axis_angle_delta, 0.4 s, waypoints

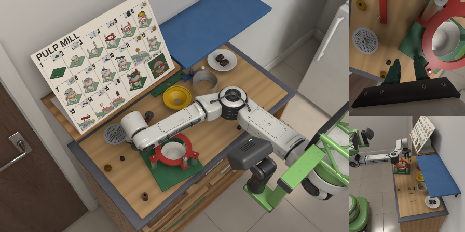R 883 269 128, 7 -12 -99, -85 -53 1, 36. Base. Camera 341 601 1359, 39 -36 -85, -68 -74 0

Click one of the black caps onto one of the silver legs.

position: 5.8 7.6 -7.6; rotation: -0.39 -0.32 0.86 13.8
base: 0.0 0.0 0.0
